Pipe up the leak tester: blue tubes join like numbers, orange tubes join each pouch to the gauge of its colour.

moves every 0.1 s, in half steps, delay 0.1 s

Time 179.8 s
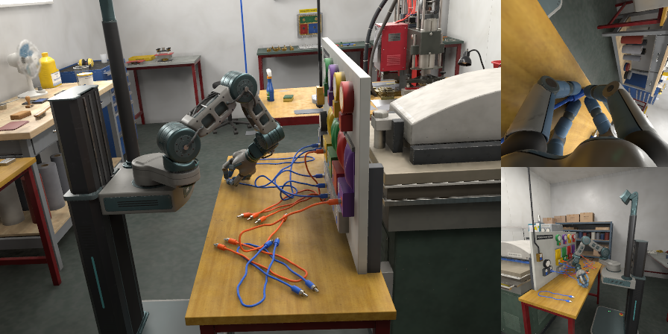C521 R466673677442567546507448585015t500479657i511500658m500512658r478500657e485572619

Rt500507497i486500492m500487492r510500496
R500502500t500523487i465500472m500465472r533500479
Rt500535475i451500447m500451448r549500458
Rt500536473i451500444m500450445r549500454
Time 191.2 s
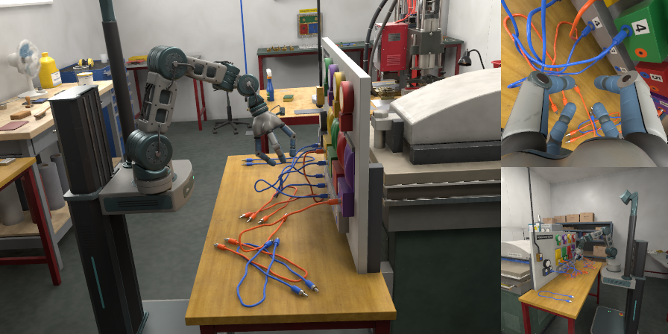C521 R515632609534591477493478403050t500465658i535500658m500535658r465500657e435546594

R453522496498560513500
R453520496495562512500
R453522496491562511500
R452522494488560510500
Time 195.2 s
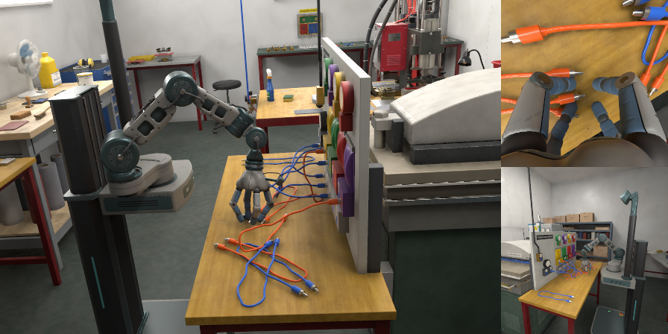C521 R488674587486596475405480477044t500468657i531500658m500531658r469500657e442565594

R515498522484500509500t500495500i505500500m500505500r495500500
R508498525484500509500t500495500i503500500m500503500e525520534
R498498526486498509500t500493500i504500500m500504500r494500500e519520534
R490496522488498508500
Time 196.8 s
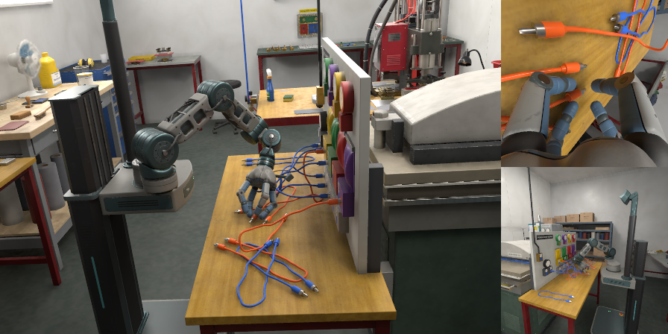C521 R490672592471571436415450483043t500468657i530500656m500530657r470500657e465578618

hold
Ri499500500m500499500r501500500
R497502505498494501500t500504499i494500498m500494498r507500498
R496506508498490501500t500501500i499500500m500499500r501500500
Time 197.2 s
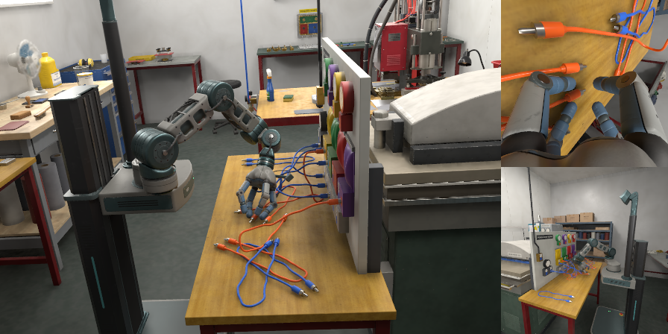C521 R490672592472571435415450482046t500468657i532500657m500532658r468500658e465578618

R496506508500492500500
R499504503500496500500t500504501i497500501m500497501r503500501
R500504500
R500506500t500504501m500495500
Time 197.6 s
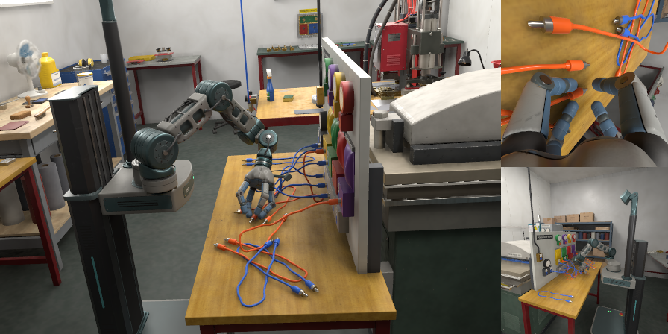C521 R490673593475570434416450478039t500472657i529500657m500529658r472500657e464578620

R499508498t500505500i495500500m500494500r505500500
R499510498t500505500i495500500m500494500r505500500
R499510498t500502501i495500500m500494500
Rt500498501i495500500m500494500r497500501
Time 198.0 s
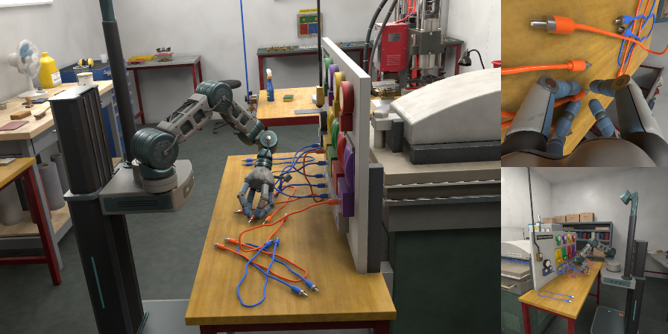C521 R490673593475570433416450479026t500478657i524500658m500523658r478500657e464579620

Rt500497500i495500500m500494500
Ri495500500m500494500
Ri495500500m500494500r497500501
Ri495500500m500494500
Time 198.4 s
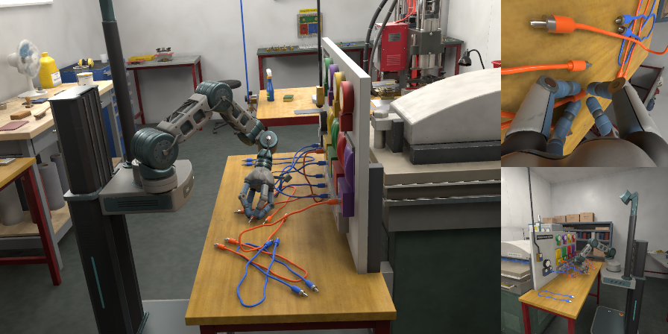C521 R489674593475570434416450479019t500478656i518500658m500516658r478500656e464579620

Ri495500500m500494500
Ri495500500m500494500
Ri495500499m500494499
Ri494500499m500495499
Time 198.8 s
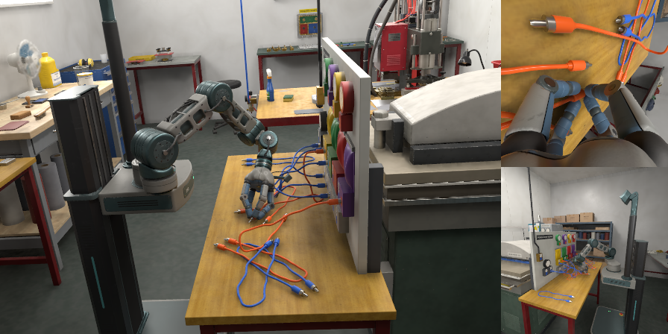C521 R489674593475570434416450479013t500478656i513500658m500510658r478500656e464579620

R501504497
Ri494500499
Ri493500499
R501502497t500505498i487500492m500486492r509500496
Rt500513494i475500483m500474483r521500489
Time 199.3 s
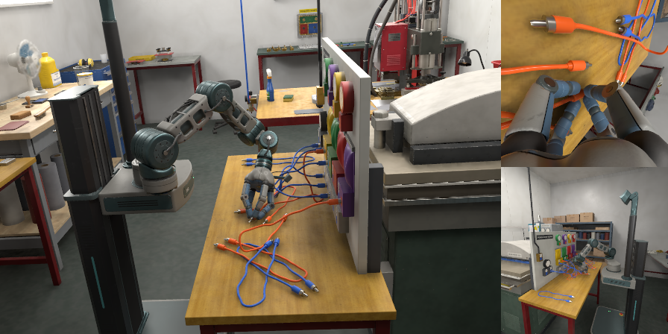C521 R490673593475570434416450479013t500478656i512500659m500510659r478500656e464579620

Rt500519489i467500474m500466474r530500482
Rt500516492i471500480m500470479r525500486
Rt500511494i477500485m500476484r518500490
Rt500511495
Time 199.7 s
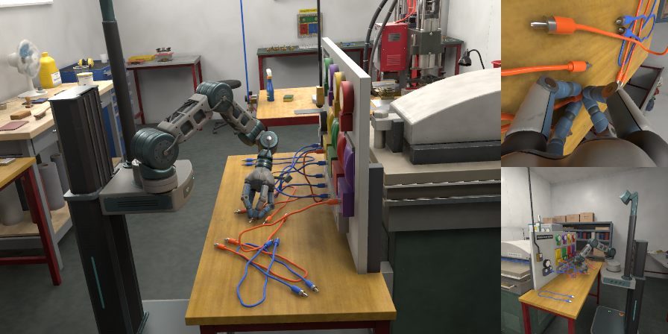C521 R490674593475570434416450478008t500480655i510500657m500507657r480500655e464579620

R497498499
R493484498500498500500
R487468498502494499500
R479450494504484499500
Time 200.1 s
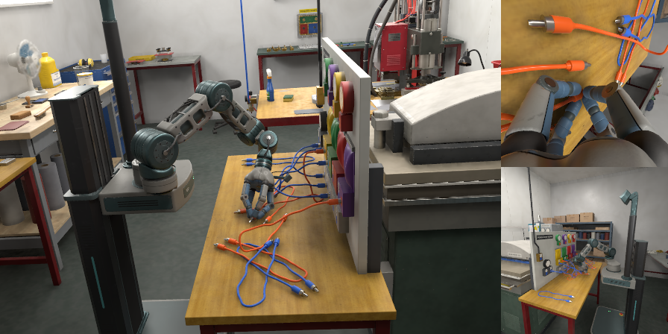C521 R489673593475570433417449478009t500479655i510500657m500507657r480500655e464578620

R471438488504472499500
R469442482503460497500
R471452480501452497500
R479464479500448500500e429436474
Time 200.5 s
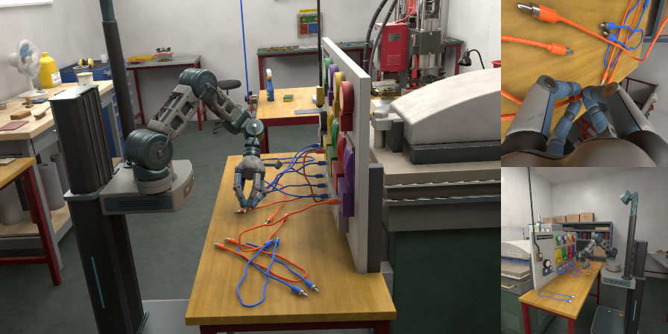C521 R484661590489573432422452461009t500479655i510500657m500507657r480500655e450565615

R486470481498446501500e444438474
R500472485499446503500e457444469
R512470490501446504500e463452461
R526468496504446505500
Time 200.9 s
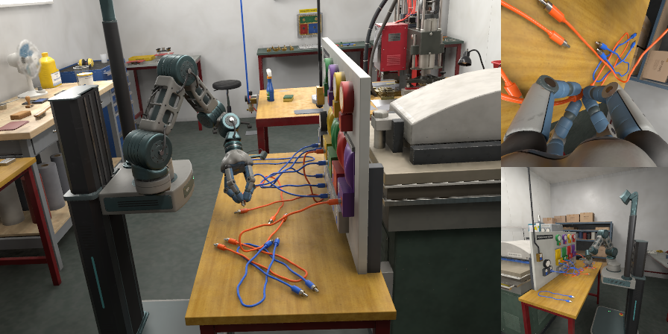C521 R483653586519573434446452431009t500479656i510500657m500507657r480500655e436550607

R536468501504446505500
R546466507504446505500
R555466510503446503500t500514493i474500482m500474481r521499488
R562466512503446503500t500516492i472500480m500471479r524499486
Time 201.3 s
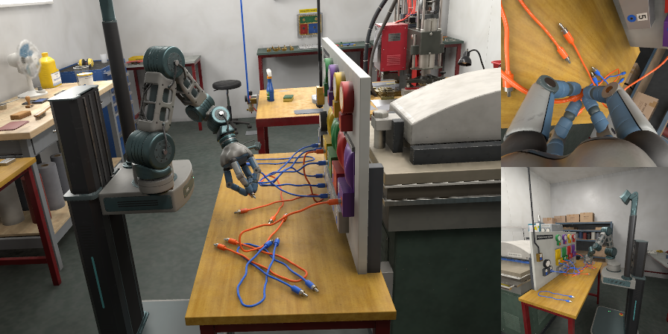C521 R490647587538575446475453416009t500479656i510500657m500507657r480500655e431545599

R567464515504446501500t500518491i469500477m500468476r527499484
R574464517504446499500r527499484
R579464519503446495500t500517491r527499484
R588466519501446491500r526499484
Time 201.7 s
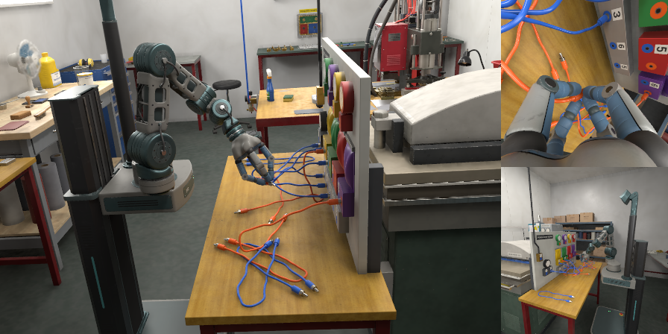C521 R505640591554577466510454412008t500480655i510500657m500507657r481500655e426542589

R595468516499448490500
R600472513498456488500
R600480511498464488500
R590488507499474490500
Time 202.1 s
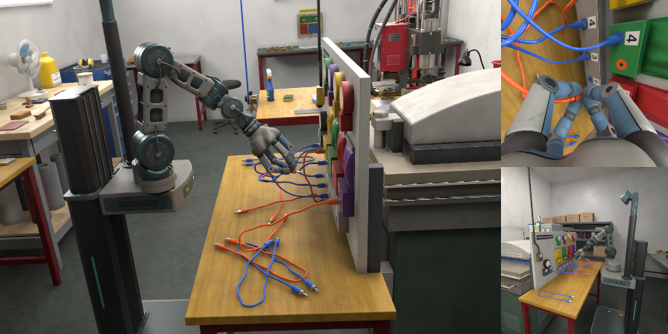C521 R524634595567573488538452421008t500480655i510500657m500507657r481500655e428542586

R576494502498484494500
R556500499499492496500
R538502501
R518500498
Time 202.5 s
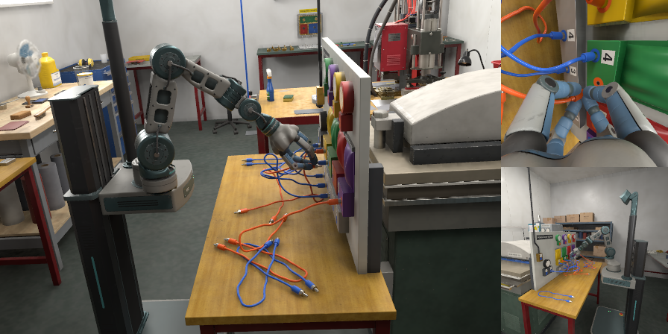C521 R540632596572570496546449427008t500480655i510500657m500507657r481500655e437544587

R506500500
hold
hold
hold
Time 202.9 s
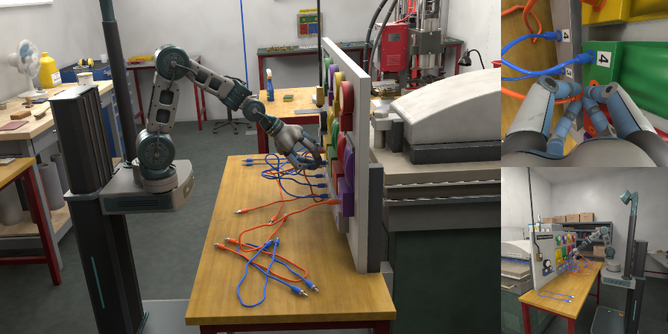C521 R543632596572569496545449427008t500480655i510500657m500507657r481500655e439544587

R502500499501500502500t500527483i457500461m500457460r539499470
R508500500502500506500t500534474i450500444m500450442r548499455
R513500500502502508500t500535473i449500442m500449440r549499453
R512500498500502506500r548499454
R512500498t500534475m500450441r548499454
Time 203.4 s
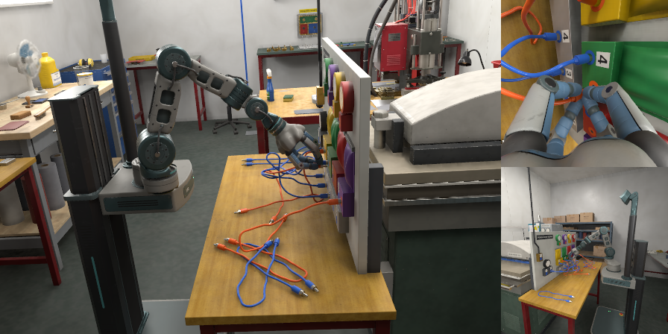C521 R544632596570572497547451426006t500481654i509500657m500506657r482500655e441545587

R512500498
R512500498
R511500501
R515500500e506512498
